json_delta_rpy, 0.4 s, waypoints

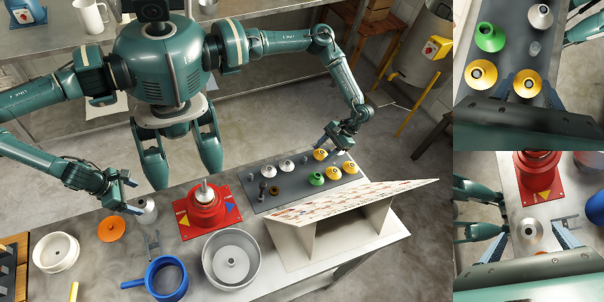R 347 -201 120, 1 49 -87, 100 0 0, 92. L 341 487 29, -2 -49 -87, -100 1 1, 56. Base. Camera 844 -93 926, -57 21 -80, 35 94 1

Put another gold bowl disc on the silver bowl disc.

{"right": {"position": {"x": -0.1, "y": -0.1, "z": 0.0}, "rotation": {"roll": 0.2, "pitch": 0.3, "yaw": 0.5}}, "left": {"position": {"x": 0.2, "y": 0.1, "z": 6.9}, "rotation": {"roll": 0.2, "pitch": -0.1, "yaw": 0.1}, "grip": 0.41}, "base": {"forward": 0.5, "left": -0.1, "turn_left": 0.0}}
